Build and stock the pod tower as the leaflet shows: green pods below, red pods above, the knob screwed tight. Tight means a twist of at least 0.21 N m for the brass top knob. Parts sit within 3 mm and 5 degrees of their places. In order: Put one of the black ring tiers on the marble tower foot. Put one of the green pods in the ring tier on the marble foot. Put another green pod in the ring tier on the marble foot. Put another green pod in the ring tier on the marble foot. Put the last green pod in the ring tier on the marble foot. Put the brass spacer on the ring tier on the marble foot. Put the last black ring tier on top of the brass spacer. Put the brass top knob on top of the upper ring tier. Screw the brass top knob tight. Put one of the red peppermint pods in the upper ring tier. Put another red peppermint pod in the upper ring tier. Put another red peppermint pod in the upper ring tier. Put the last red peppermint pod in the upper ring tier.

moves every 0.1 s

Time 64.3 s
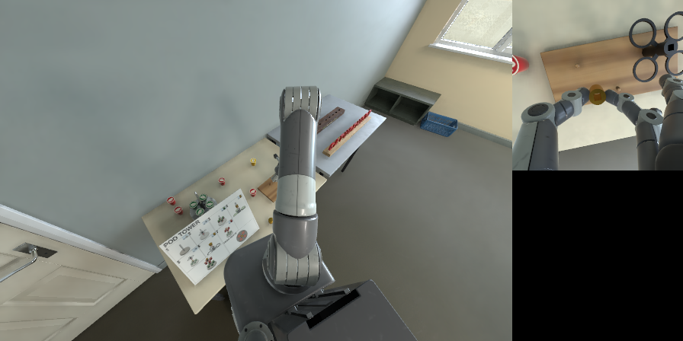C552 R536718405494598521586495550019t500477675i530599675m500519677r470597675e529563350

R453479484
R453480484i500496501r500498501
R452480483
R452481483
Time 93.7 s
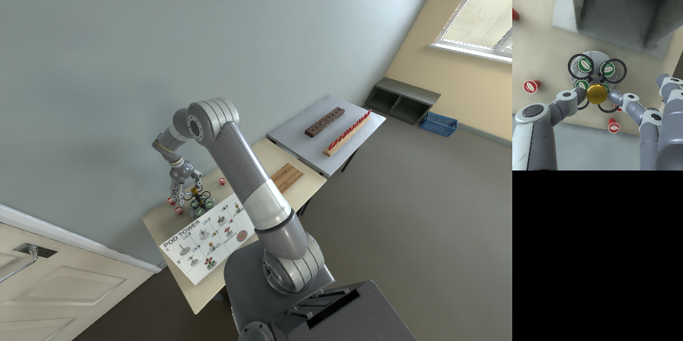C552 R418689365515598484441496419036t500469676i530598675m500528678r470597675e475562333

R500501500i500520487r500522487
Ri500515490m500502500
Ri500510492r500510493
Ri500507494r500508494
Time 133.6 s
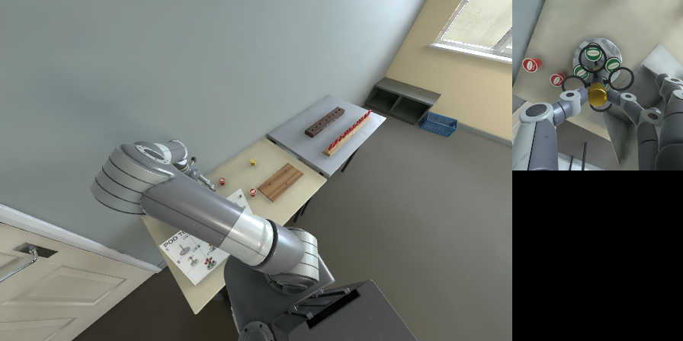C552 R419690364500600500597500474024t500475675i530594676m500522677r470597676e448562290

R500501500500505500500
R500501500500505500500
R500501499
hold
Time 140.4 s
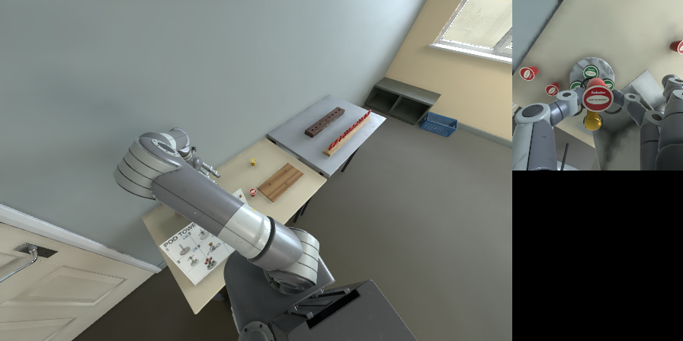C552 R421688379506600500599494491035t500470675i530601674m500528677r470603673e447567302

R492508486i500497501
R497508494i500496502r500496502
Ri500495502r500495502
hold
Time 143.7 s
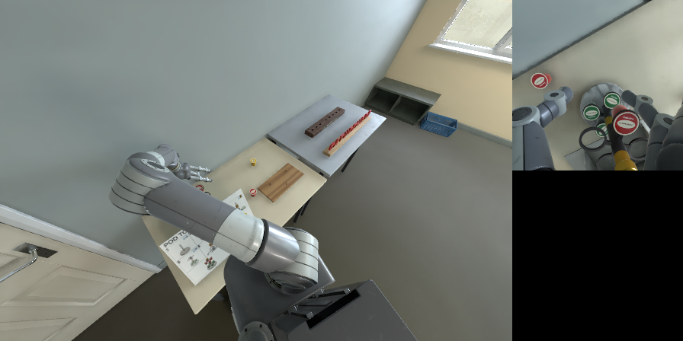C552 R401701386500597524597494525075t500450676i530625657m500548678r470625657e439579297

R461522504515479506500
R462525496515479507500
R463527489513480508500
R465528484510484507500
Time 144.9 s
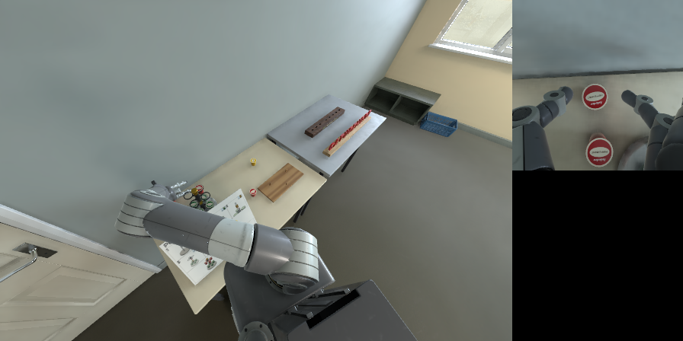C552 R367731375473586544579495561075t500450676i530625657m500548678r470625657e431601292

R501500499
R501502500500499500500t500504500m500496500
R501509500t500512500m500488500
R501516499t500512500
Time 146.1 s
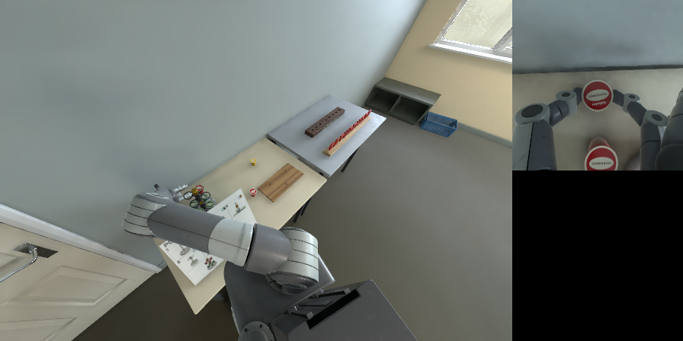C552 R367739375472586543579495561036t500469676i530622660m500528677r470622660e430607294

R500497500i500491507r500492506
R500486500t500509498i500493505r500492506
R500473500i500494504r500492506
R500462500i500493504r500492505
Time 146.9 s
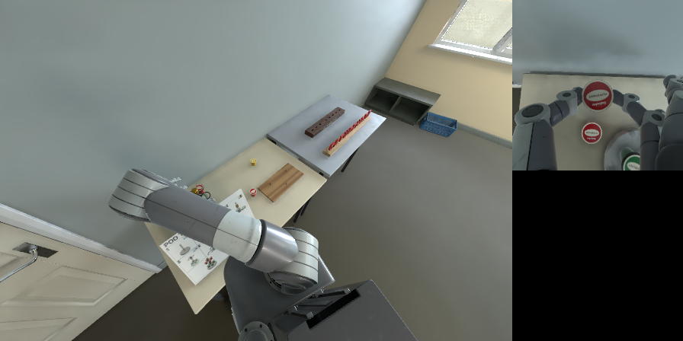C552 R371714374467585541572495569034t500470675i530603673m500527677r470604673e439581298

R530465495499482500500i500495502r500498501
R530469492499482499500r500498501
R531471492499483500500i500497501m500487497r500498501
R532474492499483500500i500497501
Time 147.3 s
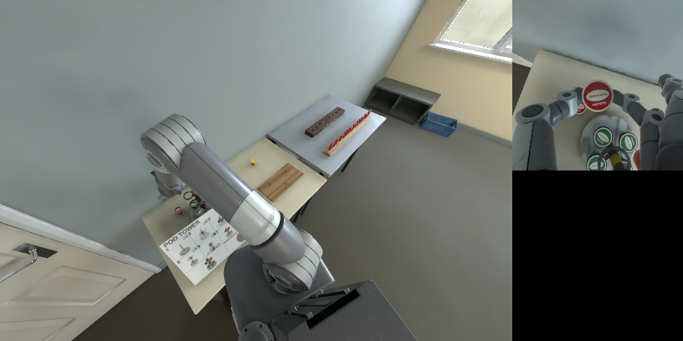C552 R384700371458585531551494586034t500470675i530597675m500527677r470600674e460561316

R532476494499484500500
R531479493499485500500
R531482492499485500500
R532486492498485500500
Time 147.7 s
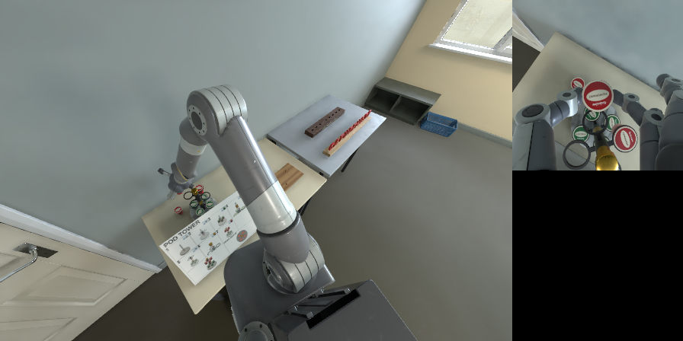C552 R398691367452585521530493595034t500470675i530595676m500527678r470599675e483551327

R531492493498487500500
R523501496499489500500
R513508497499491500500
R505508498
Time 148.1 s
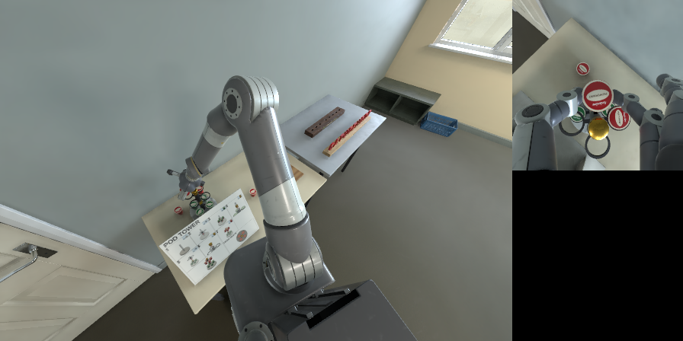C552 R408690365450585512513494599034t500470675i530595676m500527678r470599675e498551336

R502503500
hold
hold
R500510499
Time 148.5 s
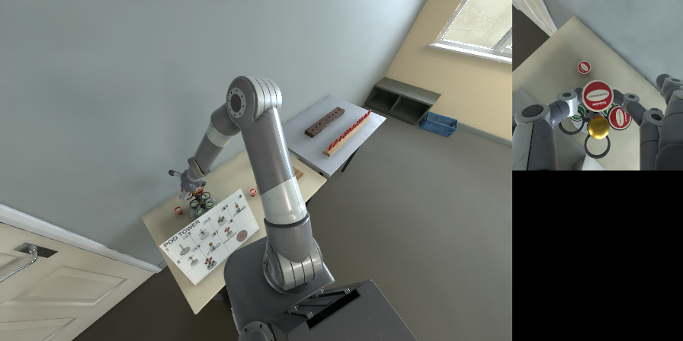C552 R408691364449585511513494599034t500470675i530595676m500527678r470599675e499552337

R500518498
R500520499
R500517500
R500510500
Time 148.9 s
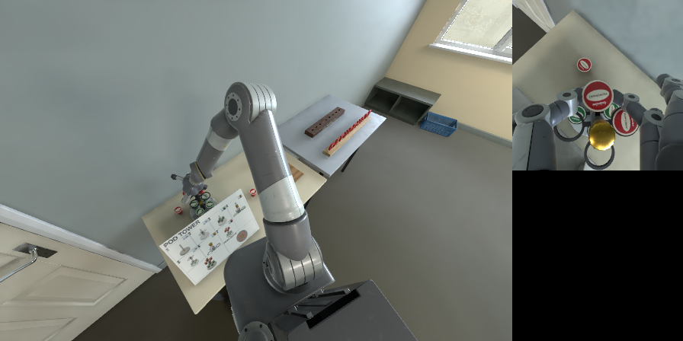C552 R408699364449586511513495599034t500470675i530595676m500527678r470599675e496557341

R500503500
hold
hold
Rt500506498m500490497r500499500
Rt500502499m500496499
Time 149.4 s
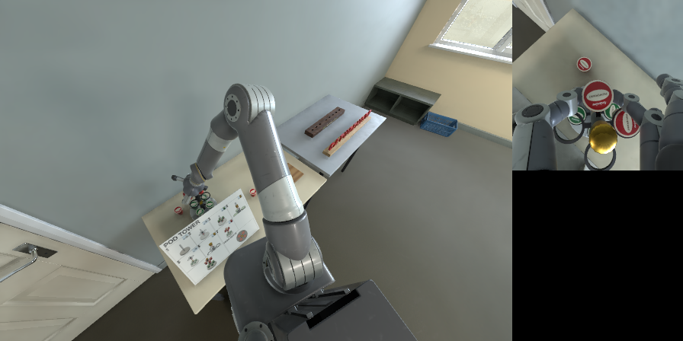C552 R408699364449585511513495599035t500469675i530595676m500528678r470598675e496558341

Rt500499500m500501500r500501500
R500501500t500498500m500502500r500501500
Rt500497500m500503500
R500501500t500496500m500504500
R501501500t500491500i500514493m500508500r500512492
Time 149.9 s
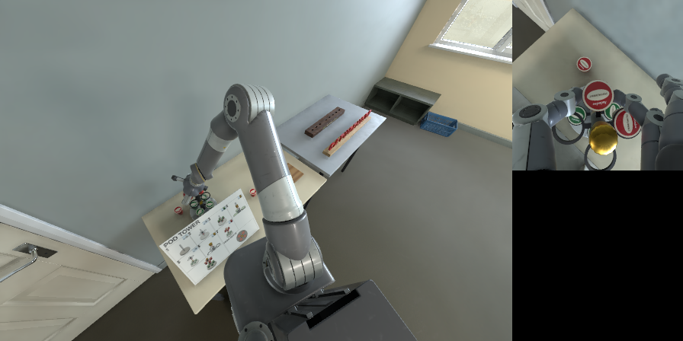C552 R408700364449585511513495599043t500465675i530595676m500532678r470599675e496558341

R501501500t500493500i500517491r500519488
R500501500i500517490r500519487
Ri500516489r500513490
Ri500513490
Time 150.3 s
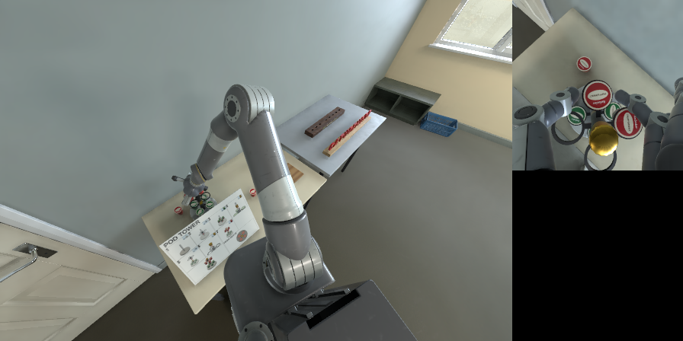C552 R408700364449585511513495599054t500460675i530618662m500538678r470618663e496559342

Ri500509493r500506494
R500498500t500496500m500505500
R495493499500500497500t500490500i500504496m500511500r500507494
R489489498499500493500i500503497
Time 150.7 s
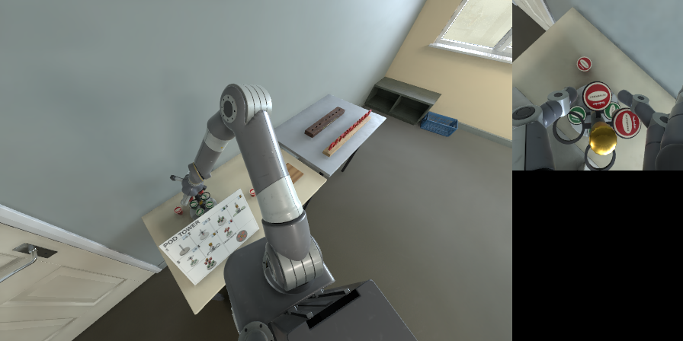C552 R407699363452587511512495599067t500454675i530623659m500544678r470621661e493557339

R481495496499500490500r500504497
R475504495499500489500i500504497r500502498e456502474
R471513496499500488500r500501499e452513479
R469523496499500485500i500502498e445524479
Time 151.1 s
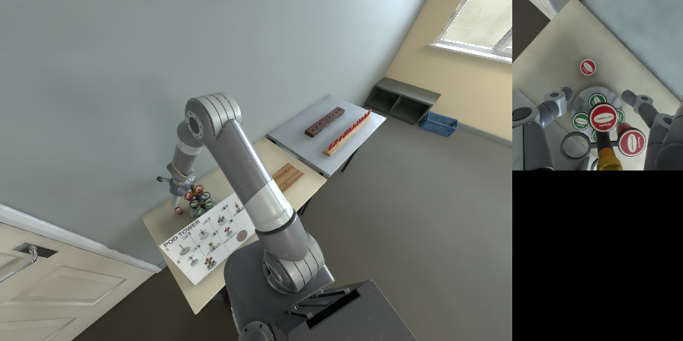C552 R396702362467594508511495599075t500450675i530625657m500548678r470624658e476558329

R466531494499500483500e441535478
R467537494499500481500e442547479
R472540495499500482500
R482542497500500485500
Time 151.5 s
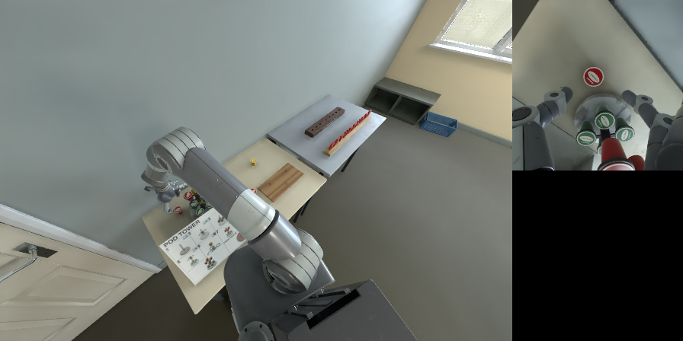C552 R384718360494600506510495599075t500450675i530625657m500548678r470624657e453577322

R490538498500499489500
R496530498
R500520499
R501509500
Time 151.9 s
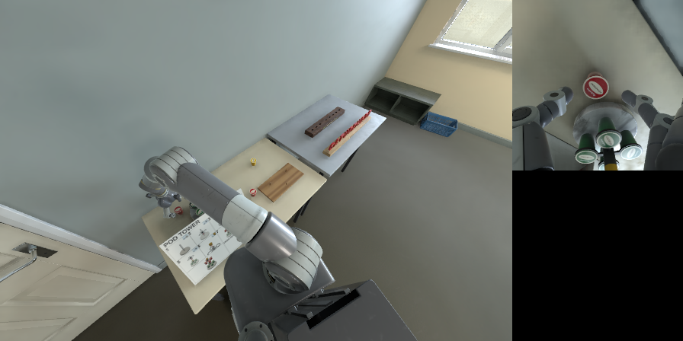C552 R383730359501600506509494599075t500450675i530625657m500548678r470624657e445592320

hold
R500500500
hold
R500503501t500507500m500493500
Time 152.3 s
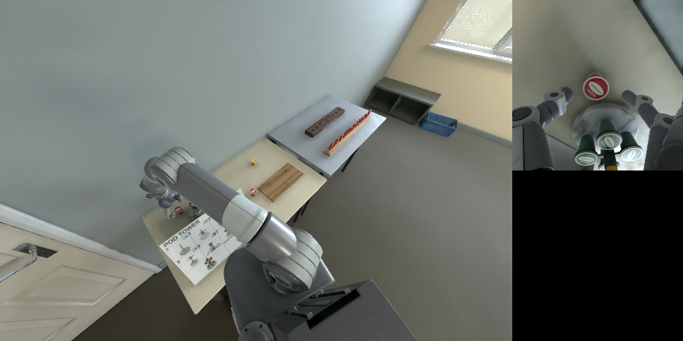C552 R383730359500600506509494599075t500450675i530625657m500548678r470624657e444592320

R500510501t500512500m500488500
R500517500t500512500m500488500
R501517500t500512500m500488500
R501513500t500511500m500488500
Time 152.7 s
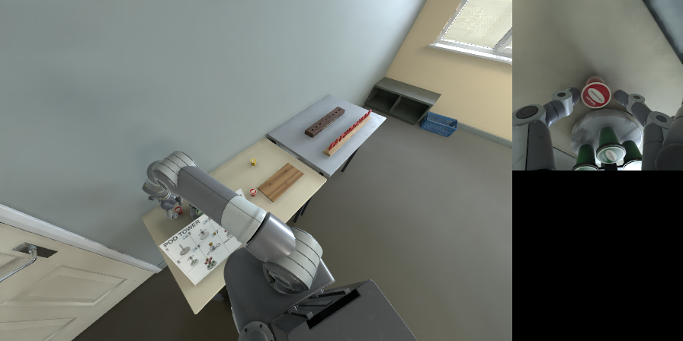C552 R383737359501600506509494599047t500463676i530625657m500534678r470624657e444597321

R500506500t500504500m500498500
Rt500503500i500498502m500495499r500498501
Rt500504500i500499500m500496500r500500499
Rr500501499
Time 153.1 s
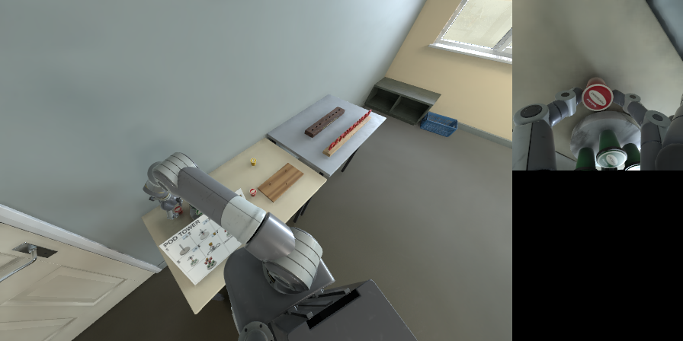C552 R383738359500600506509494599038t500468676i530623658m500529678r470623658e443599321

Rt500501500i500501499m500498500
Rt500504499i500498502m500492498r500498502
R500495500t500507498i500495504m500487496r500493506
R500484500t500509497i500493506m500486495r500493506
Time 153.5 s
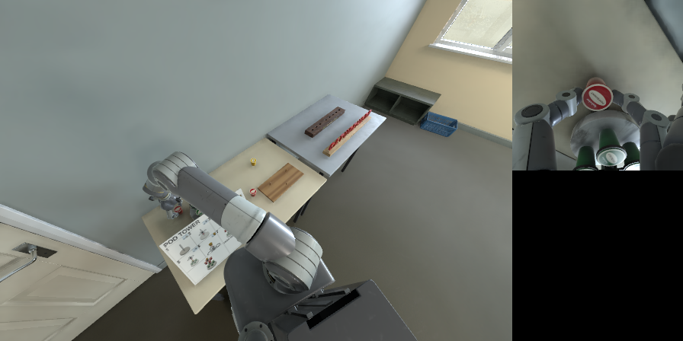C552 R383736359500600506509494599036t500468676i530620660m500527678r470621660e443598321

R500470500t500510497i500492506m500485495r500492506
R501459500i500492506m500486496r500492506
R503453498i500492506r500492506
R508452495500499499500i500492505r500492505
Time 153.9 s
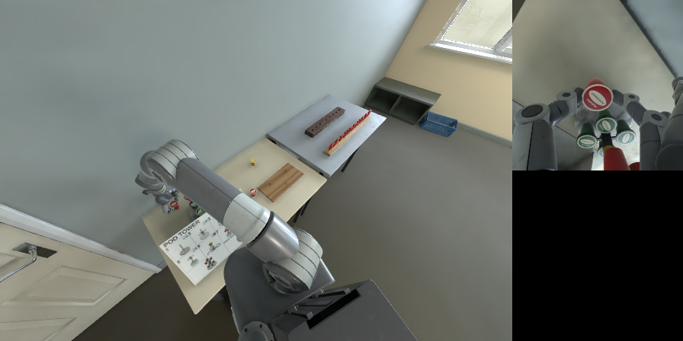C552 R384718359500600506509494599035t500469675i530611667m500527678r470611667e447584319

R515454491500497499500i500492505r500492505
R522457487500497499500i500492505r500492505
R527459484499497499500i500492505r500492505e524456491
R530462484499497499500i500492504r500492504e527459492
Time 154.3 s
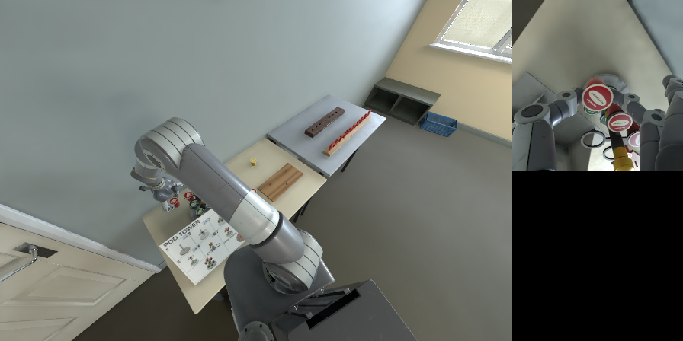C552 R394699353499600507504494600035t500469675i530602673m500527678r470601673e456565314

R533464487500497499500i500493503
R536466490500497499500i500494502r500496502
R538467495499497499500r500497501
R539470504499497499500
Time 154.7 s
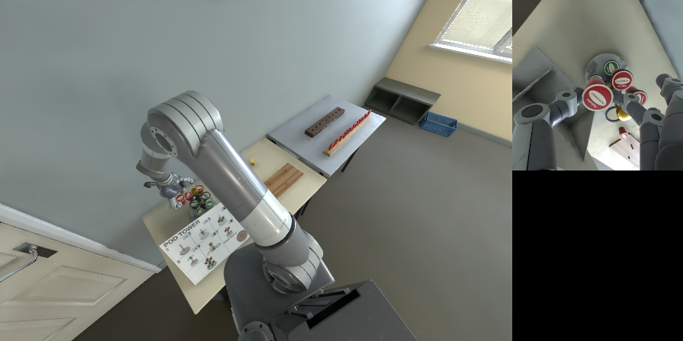C552 R409684350499600507499493600035t500469675i530594676m500527678r470596676e470548309

R540473512499497499500
R540479520499497499500
R538487525499497499500
R532499526499497499500
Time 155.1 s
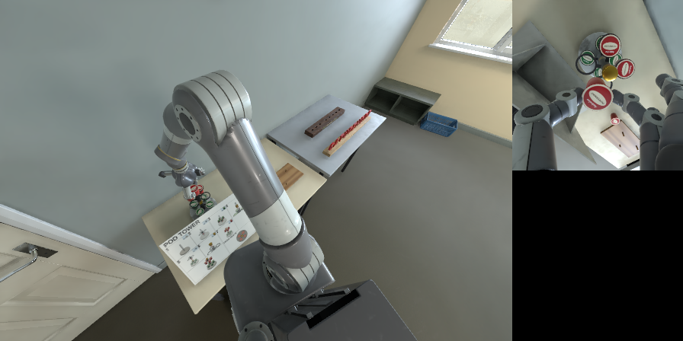C552 R426676359499600506494493600035t500469675i530594676m500527678r470595676e483540310

R523511522
R513523513500499499500
R506529506500499499500
R502527502
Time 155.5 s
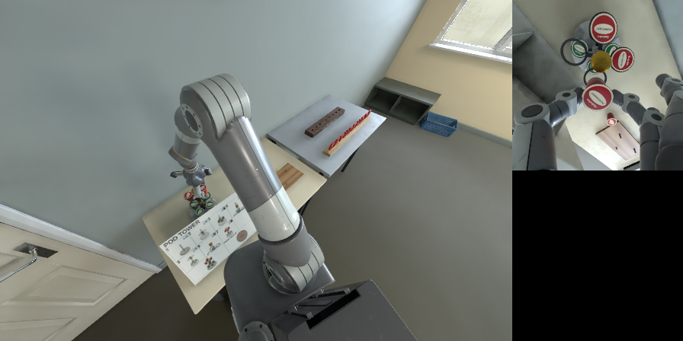C552 R432686364500600505493495600035t500469675i530594676m500527678r470595676e482544316

R501519501
R500509500
hold
hold
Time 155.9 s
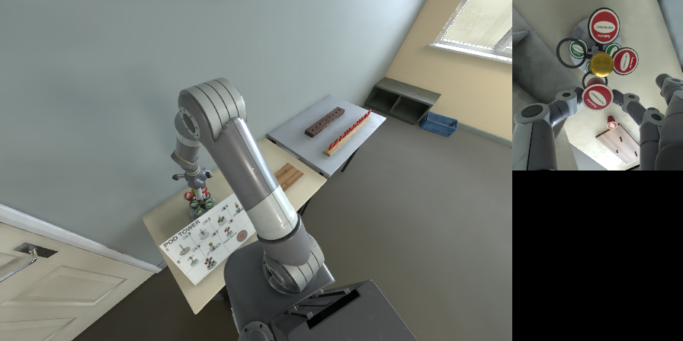C552 R431690364500600506493494600035t500469675i530594676m500527678r470595676e480546318

hold
R501509499501499500500
R501517498
R500519498
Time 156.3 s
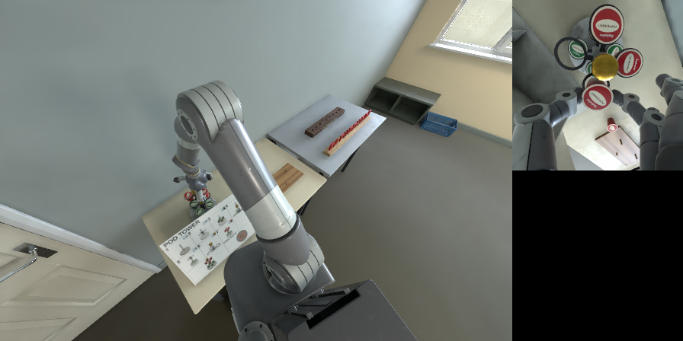C552 R432695364500600507492493599035t500469675i530594676m500527678r470595676e478548319

R500517500
R501510501
R501503500
hold
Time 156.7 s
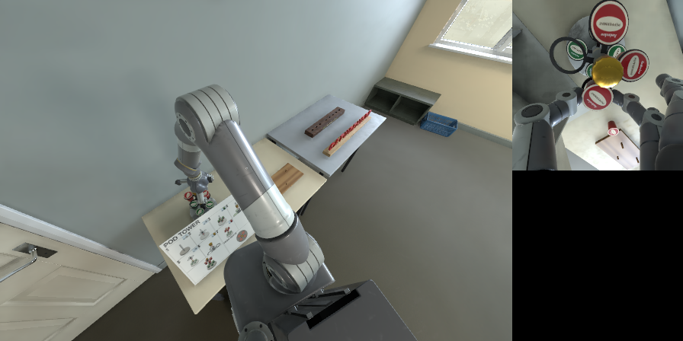C552 R432699364500600507492493599035t500469675i530594676m500527678r470595676e476550321

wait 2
Rt500506499m500490498
Rt500501500m500498500
Rt500499500m500501500
Rt500498500m500502500
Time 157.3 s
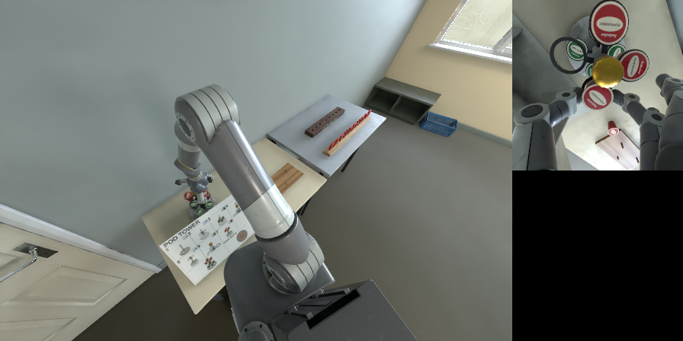C552 R432699364500600507492493599037t500468676i530594676m500529678r470595676e476550320

R500501500t500496500m500503500
R500502500t500494500i500504498m500506500r500504498
Rt500493500i500514493m500508500r500515492
R500501500t500494500i500522487r500517491
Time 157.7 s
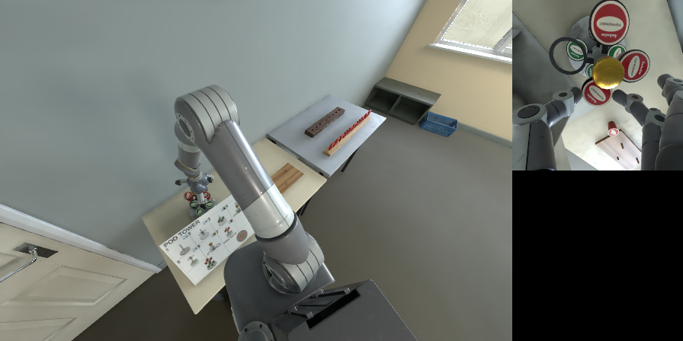C552 R432699364500600507492493599049t500463676i530599674m500535678r470600674e476551321

Rt500497500i500520488r500516490
Rr500514490
Ri500508494r500512491
Ri500506495r500509493
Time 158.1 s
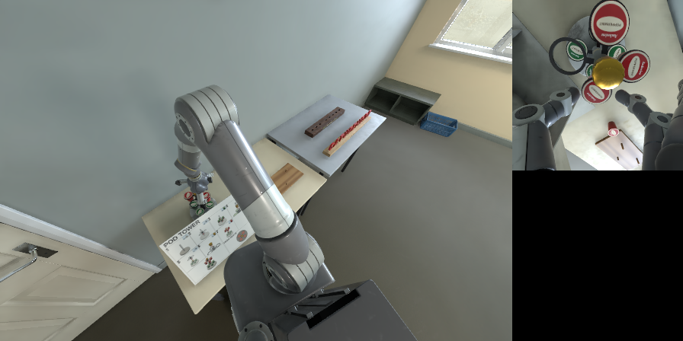C552 R431699364500600507492493599055t500460676i530619661m500538678r470620661e476551321

R501499501500499500500t500496500i500505496m500504500
R506493507500495500500t500489500m500510500
R512487515500491500500r500501499
R521488525500486500500r500501499
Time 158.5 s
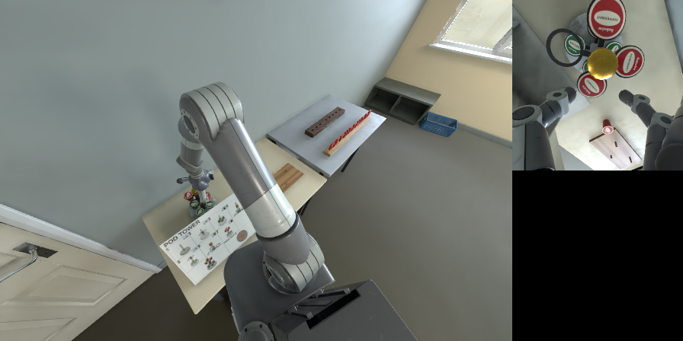C552 R434696367499600507484493599070t500453676i530624657m500546678r470624658e480549322

R530494534500482500500
R535500538499480500500
R538504536499480500500m500501500
R542507532500479500500
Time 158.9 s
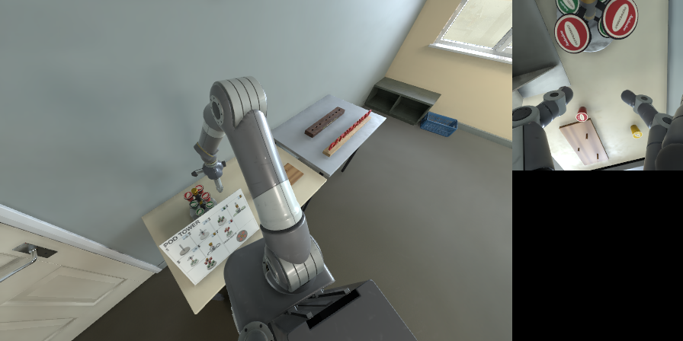C552 R449696382498600506456494590075t500450676i530624657m500548678r470625657e492550332

R545509526500479500500
R547511520500480500500
R549514514500480500500
R550516508500479500500e541507515
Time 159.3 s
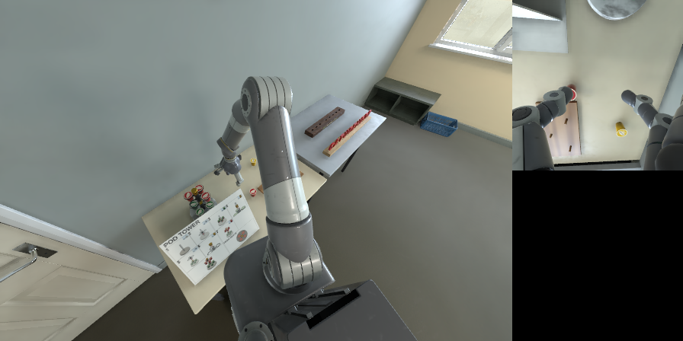C552 R469701392496600504430494571075t500450676i530624657m500548678r470625657e508553340

R550517503500479500500
R549519499500480500500
R544522498500481500500
R533524497500484500500
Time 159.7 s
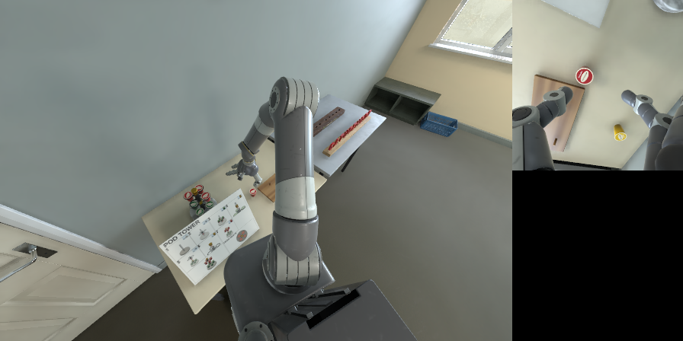C552 R490709392494600503411494545075t500449676i530624657m500548678r470625657e524557346

R521527498500488500500
R510532499500494500500
R503536500
R500533500
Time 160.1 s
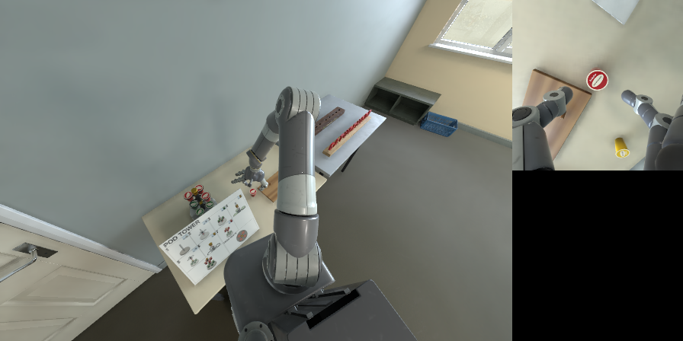C552 R496723392494600502406494535075t500449676i530624657m500548678r470625657e527567353

R500525500
R500513499
hold
hold
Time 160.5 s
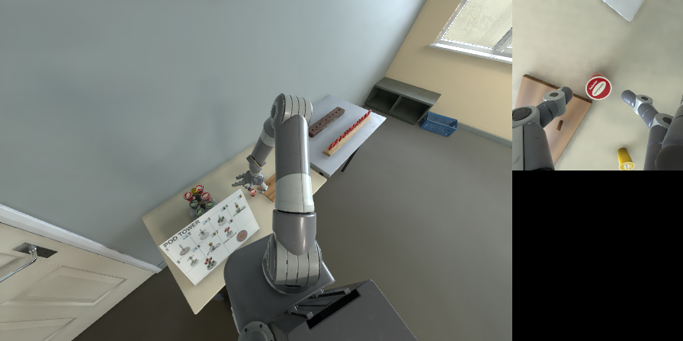C552 R496730392494600502407494535075t500449676i530624657m500548678r470625657e525572356

hold
R499508501t500504500m500496500
R498516501t500512500m500488500
R498518501t500512500m500488500
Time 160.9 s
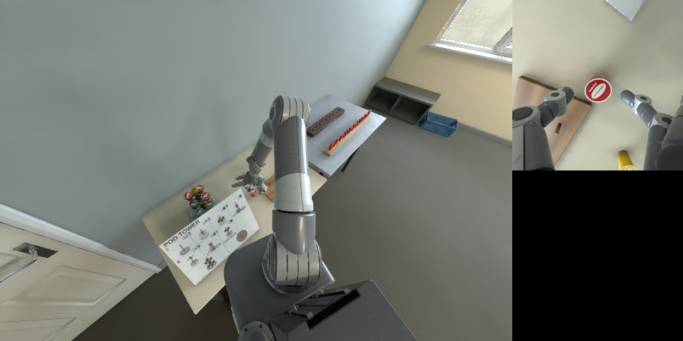C552 R495734392494600502407494535068t500453676i530624657m500544678r470625657e524575357

R499514500t500512500m500488500
R499508500t500512500m500487500
Rt500512500m500489500
Rt500503500m500495499r500499501
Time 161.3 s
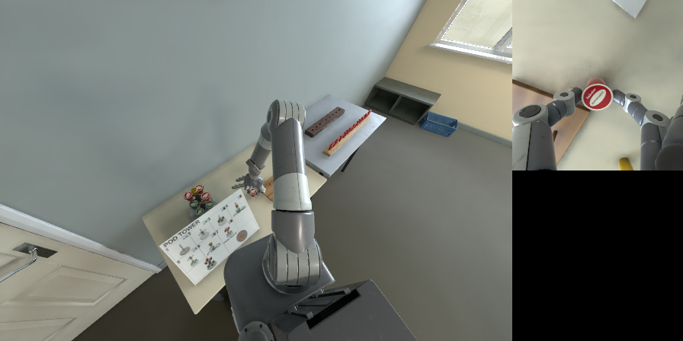C552 R495738392494600502407494535038t500467676i530624657m500529679r470625657e522578359

Rr500501500
Rt500503499i500499501m500492498r500498502
Rt500508498i500494505m500487497r500494505
R500497500t500511497i500493506m500485495r500491508
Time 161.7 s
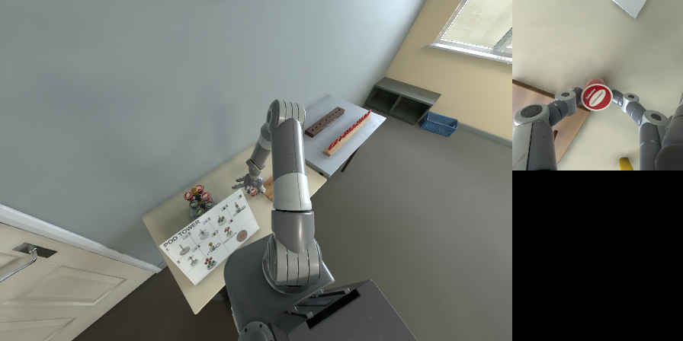C552 R495738392494600502407494535036t500468676i530623659m500526678r470621660e522578359

R500486500i500492506m500486496r500491507
R500473500i500492506m500486496r500493505
R499460499500499500500i500492506
R497451497i500492505r500494504
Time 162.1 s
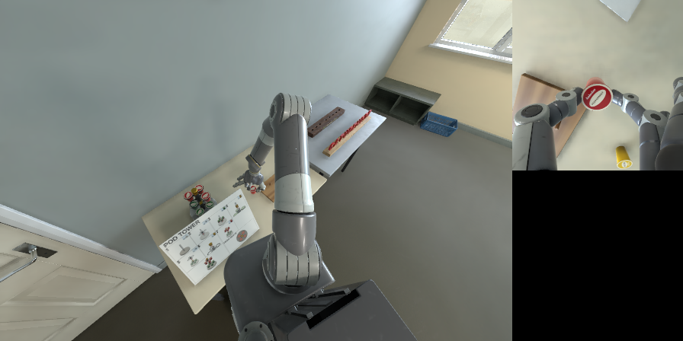C552 R495727392494600502406493534034t500469675i530613667m500526678r470611668e525569354

R493448496i500492505r500494504
R488449494500499500500i500492505r500494503
R482451491i500492505
R476454488499499499500i500493504r500497502
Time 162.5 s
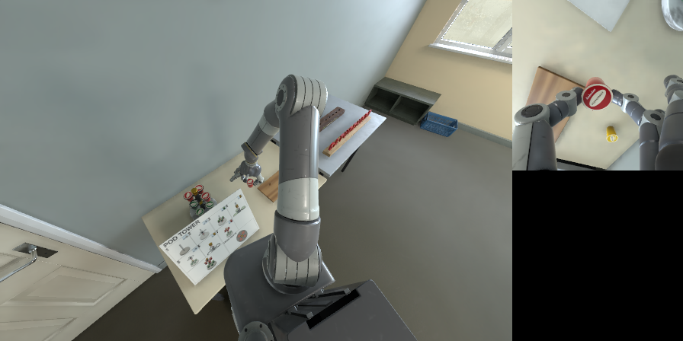C552 R490704389494600503406493533034t500469675i530603673m500526678r470604672e526553342

R471457485i500496502r500494503
R466461483499499500500
R462467481499498500500i500498500r500498501
R459472479r500498501
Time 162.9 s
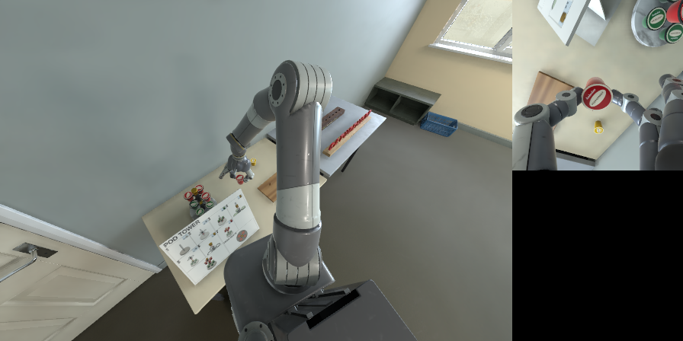C552 R476687382495600503405494531034t500469675i530598675m500526678r470599675e521543331

R457477478499499500500i500497501r500497501
R455481477499499500500i500497501r500498501
R454485476499499501500r500498501e483496492
R453490476500499501500e482499495
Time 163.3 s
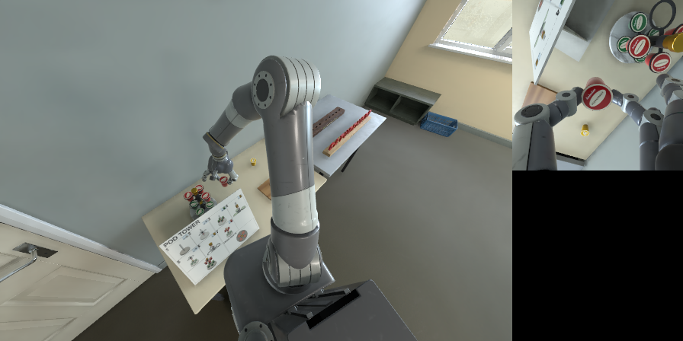C552 R456678371494600502405494530034t500469675i530595676m500526678r470597676e513539325

R453495476500498500500
R452499476
R452504476
R454510476500499501500
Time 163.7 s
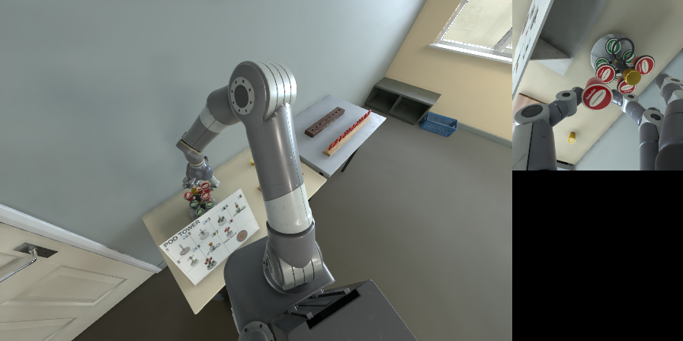C552 R435677361495600502404495529034t500469675i530594676m500526678r470596676e501541324

R459518478500498501500
R465524482
R478525489
R490522494500499501500
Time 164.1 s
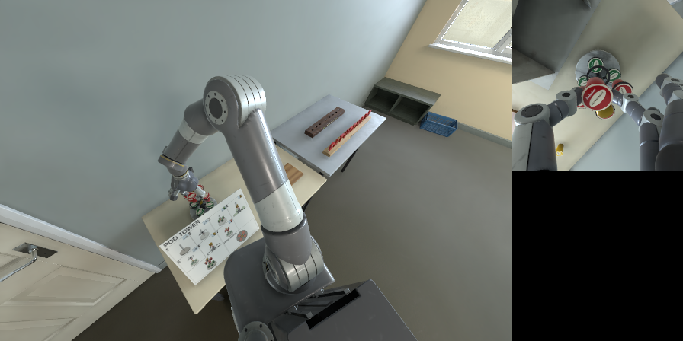C552 R420687353495600502404495527034t500469675i530594676m500526678r470596676e489548327

R498512498
R500503500
hold
hold
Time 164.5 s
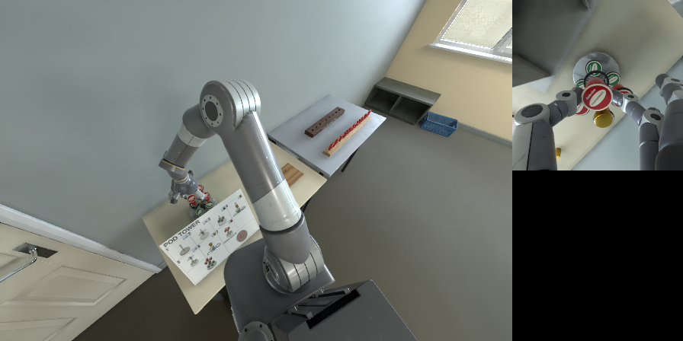C552 R419690352494600502404494526034t500469675i530594676m500526678r470596676e487549328

R500508501
R500517501
R500520501
R500517501
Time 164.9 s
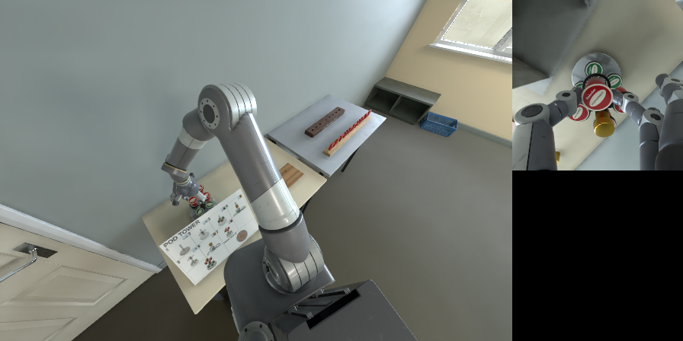C552 R419696352494600501404494526034t500469675i530594676m500526678r470596676e484553330

R500509500
hold
hold
R501500500
Rt500507498m500489497
